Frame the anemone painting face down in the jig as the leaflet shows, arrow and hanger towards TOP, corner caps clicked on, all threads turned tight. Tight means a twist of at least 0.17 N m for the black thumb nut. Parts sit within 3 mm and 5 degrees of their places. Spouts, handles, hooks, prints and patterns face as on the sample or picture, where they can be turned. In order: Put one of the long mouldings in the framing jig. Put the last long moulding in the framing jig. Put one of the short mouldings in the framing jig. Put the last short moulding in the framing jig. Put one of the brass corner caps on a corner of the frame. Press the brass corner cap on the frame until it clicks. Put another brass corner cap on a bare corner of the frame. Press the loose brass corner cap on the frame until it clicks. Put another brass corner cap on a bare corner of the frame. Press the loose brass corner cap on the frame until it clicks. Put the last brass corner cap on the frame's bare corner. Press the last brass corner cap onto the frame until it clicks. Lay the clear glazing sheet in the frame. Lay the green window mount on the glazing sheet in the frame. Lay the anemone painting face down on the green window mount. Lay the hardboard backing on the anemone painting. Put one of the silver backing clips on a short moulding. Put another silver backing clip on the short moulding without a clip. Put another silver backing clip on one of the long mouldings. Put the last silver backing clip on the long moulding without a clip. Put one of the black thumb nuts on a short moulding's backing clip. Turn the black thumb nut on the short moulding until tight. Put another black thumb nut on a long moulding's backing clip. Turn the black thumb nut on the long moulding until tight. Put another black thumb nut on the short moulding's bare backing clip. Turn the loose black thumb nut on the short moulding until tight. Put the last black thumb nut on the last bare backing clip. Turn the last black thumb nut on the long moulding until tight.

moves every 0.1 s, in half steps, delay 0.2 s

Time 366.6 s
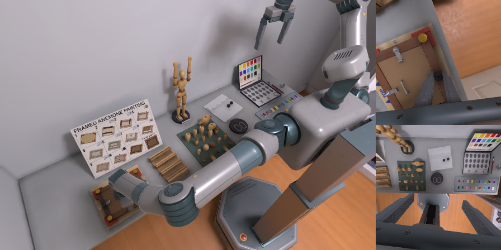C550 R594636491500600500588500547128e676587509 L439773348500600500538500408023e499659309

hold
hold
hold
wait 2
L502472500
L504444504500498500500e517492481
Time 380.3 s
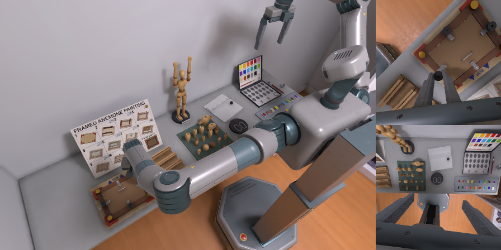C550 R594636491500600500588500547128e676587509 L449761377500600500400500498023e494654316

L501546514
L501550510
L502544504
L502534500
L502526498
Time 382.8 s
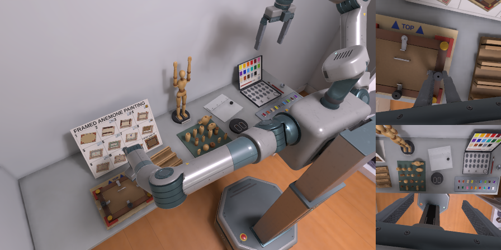C550 R594636491500600500588500547128e676587509 L449773379500600500566500576023e490659321

L502498500502654500500
L502498500502654500500
L502498500500654500500
L504498500500654500500
L504498500500654500500
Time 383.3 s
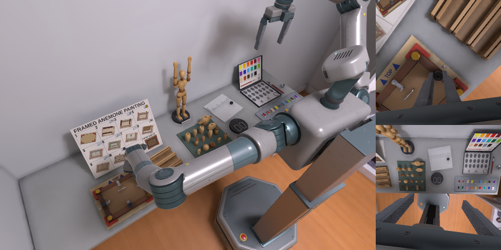C550 R594636491500600500588500547128e676587509 L449773379500600500598500482023e490659321

L504498500500654500500e500506498
L504498500500654500500
L504498500500654500500
L504498500500654498500
L504498500500654498500
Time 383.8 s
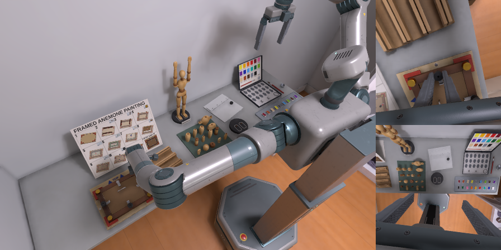C550 R594636491500600500588500547128e676587509 L449773379500600500535500406023e490659321

L504498500500646498500
L504498498500608500500
L504498498500564500500
hold
hold
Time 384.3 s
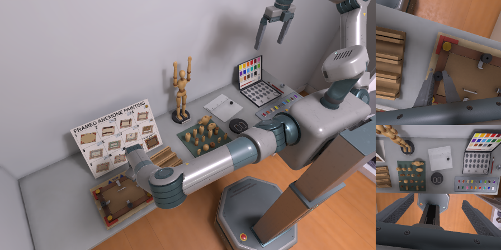C550 R594636491500600500588500547128e676587509 L449773379500600500446500416023e490659321

hold
hold
L504498498500500500511
hold
L502498500500492500500
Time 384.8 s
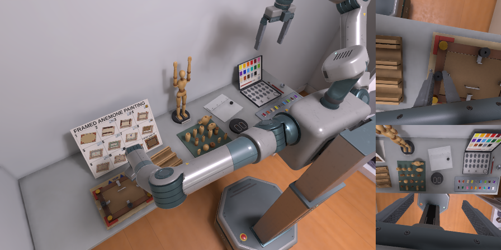C550 R594636491500600500588500547128e676587509 L449773379500600500440500420028e490659321

L502498500500452500500
L502498500500408500500
L502498498500372500500e500506498
L502496498500356500500
L502496498500350500500
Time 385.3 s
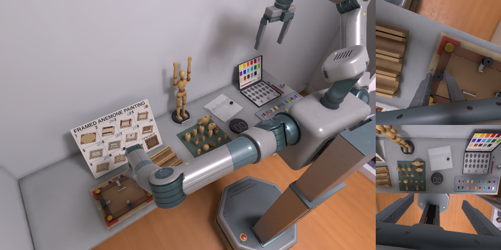C550 R594636491500600500588500547128e676587509 L449773379500600500464500407034e490659321

L502496500500348500500
L502498500500346500500
L502498500500346502500
L502498500500346502500
L502496498500346500500
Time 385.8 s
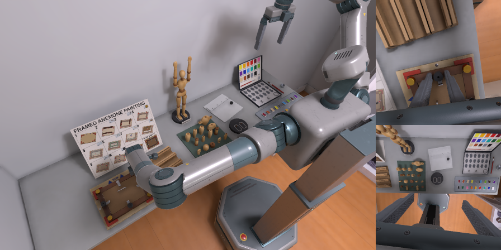C550 R594636491500600500588500547128e676587509 L449773379500600500560500420034e490659321

L502496498500346500500e500506498
L502498498500346500500
L502498500500346500500
L502498500500346500500
L502498500500346500500
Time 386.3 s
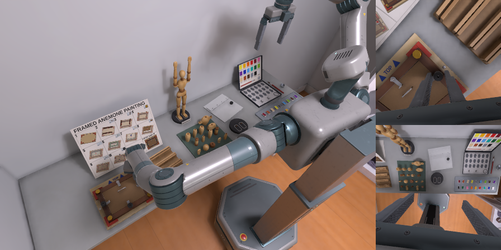C550 R594636491500600500588500547128e676587509 L449773379500600500599500511034e490659321

L502496500500346500500
L502496500500346500500
L502496500500346500500
L502498498500346500500
L502498498500348500500e500506498
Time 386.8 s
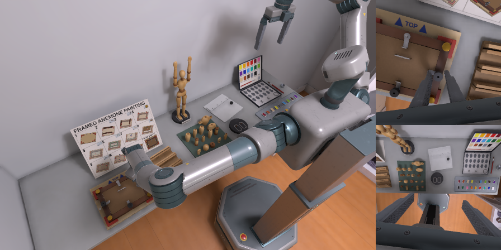C550 R594636491500600500588500547128e676587509 L449773379500600500542500591034e490659321

L504498498500348500500
L502496500500346502500
L502498500500346500500
L502498500500346500500
L502498500500346500500
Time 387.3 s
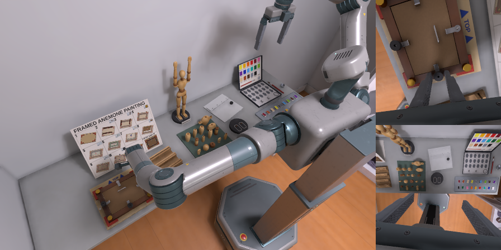C550 R594636491500600500588500547128e676587509 L449773379500600500443500582034e490659321

L502496500500354500500
L502496498500392502500
hold
hold
L504498500500492500467
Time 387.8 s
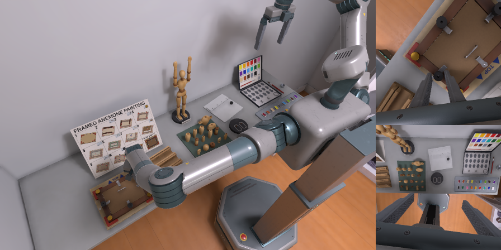C550 R594636491500600500588500547128e676587509 L449773379500600500400500504034e490659321

hold
hold
hold
L502498500500508500500
L502498500500546500500
L502498500500590500500
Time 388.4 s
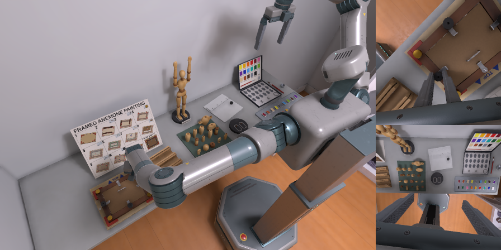C550 R594636491500600500588500547128e676587509 L449773379500600500400500498023e490659321

L502498500500626500500e500506498
L502498500500644500500
L504498500500650500500
L504498500500652500500
L504498500500654500500
